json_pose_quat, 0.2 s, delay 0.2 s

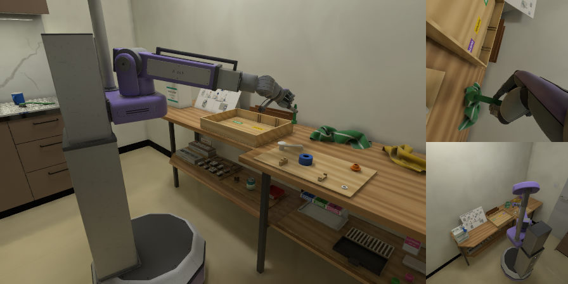R 664 -316 962, 70 -42 -58, 52 85 1, 0, tips 15 36 121, 16 60 122, 7 33 70, -8 29 64, -17 31 56. Base. Camera -176 -1100 1254, 44 82 -37, 88 -48 -2
{"arm": {"position": [0.664, -0.316, 0.962], "rotation": [0.442, 0.242, 0.855, -0.121], "gripper": 0.000, "thumb": [0.015, 0.036, 0.121], "index": [0.016, 0.060, 0.122], "middle": [0.007, 0.033, 0.070], "ring": [-0.008, 0.029, 0.064], "little": [-0.017, 0.031, 0.056]}, "base": [0.000, 0.000, 0.000]}

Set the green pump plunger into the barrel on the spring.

{"arm": {"position": [0.699, -0.180, 0.988], "rotation": [0.456, 0.154, 0.874, -0.071], "gripper": 0.001, "thumb": [0.017, 0.050, 0.116], "index": [0.018, 0.047, 0.118], "ring": [-0.008, 0.029, 0.062], "little": [-0.016, 0.031, 0.057]}}
